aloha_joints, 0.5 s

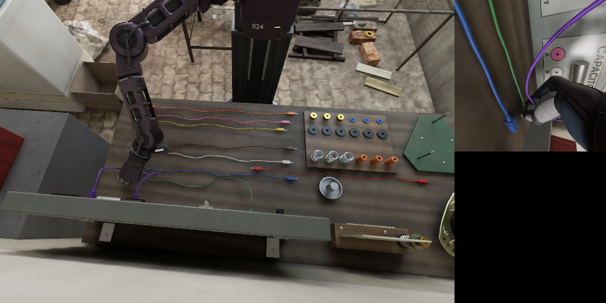R joints 82 50 -119 72 27 -50 52, 594 -445 18, 1 -67 -74, 100 1 1, 1, tips 12 28 105, 13 47 106, 5 37 59, -8 34 53, -17 33 48. Torso joints 688. Base. Camera 750 -63 739, -36 -6 -93, -9 100 -3
[1.434, 0.880, -2.076, 1.252, 0.472, -0.864, 0.903, 0.01, 0.012, 0.028, 0.105, 0.013, 0.047, 0.106, 0.005, 0.037, 0.059, -0.008, 0.034, 0.053, -0.017, 0.033, 0.048, 0.688, 0.000, 0.000, 0.000]

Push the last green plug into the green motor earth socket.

[1.510, 0.980, -2.067, 1.427, 0.472, -0.953, 0.865, 0.00, 0.013, 0.036, 0.103, 0.015, 0.038, 0.103, 0.005, 0.037, 0.057, -0.009, 0.035, 0.051, -0.018, 0.034, 0.046, 0.688, 0.000, 0.000, 0.000]
